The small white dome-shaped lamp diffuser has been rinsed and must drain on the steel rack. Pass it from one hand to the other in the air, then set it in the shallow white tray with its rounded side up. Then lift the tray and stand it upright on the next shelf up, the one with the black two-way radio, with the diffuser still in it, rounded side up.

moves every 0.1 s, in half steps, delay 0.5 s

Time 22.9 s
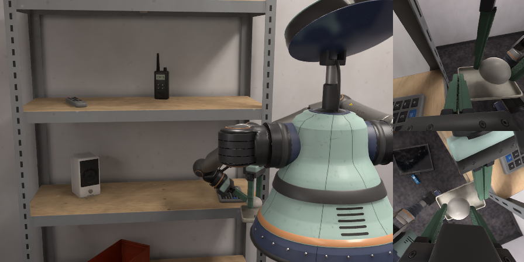C510 R551636630500600500551500586056e615548617 L554642647583556496496498400002e542568604

R499510498
hold
hold
R500496500
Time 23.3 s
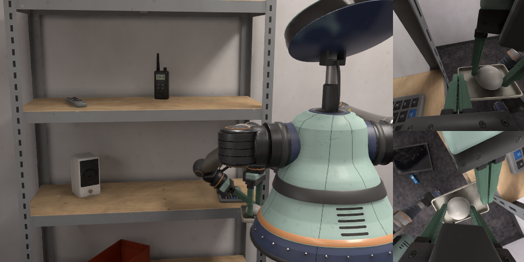C510 R551643631500600500551500586056e615554618 L554643647583556496497498400002e542568604

R500486500
R500474500
R500460500
R500452500
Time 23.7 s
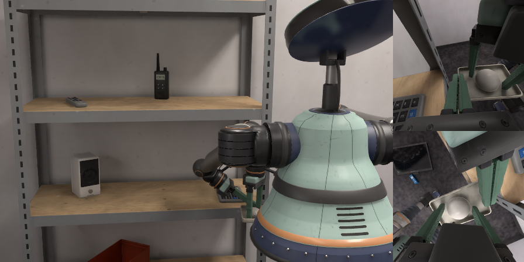C510 R551645631500600500551500586068e614556618 L554643647582556496497498400002e542568604

R501456502
R500468500
R500484500
R500494500
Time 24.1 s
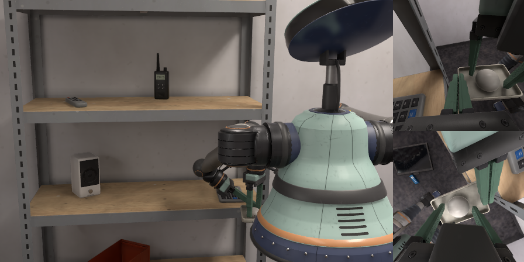C510 R551642631500600500551500586068e615554618 L554643647583556496496498400002e542568604

hold
hold
L488498501500496500500
L473496501500492500500
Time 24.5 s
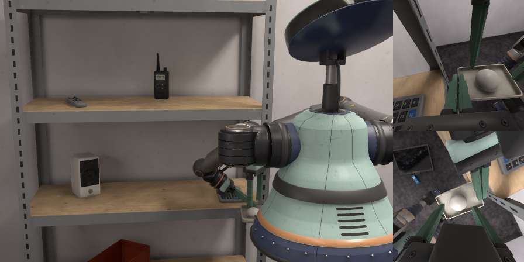C510 R551633631500600500551500586068e616549618 L554642647583556496496498400002e542568604

R502500499 L452492501500488500500
L435488500500482500500
R502500499 L416480499500474500500
R502500499500500500512 L404474498500470500500
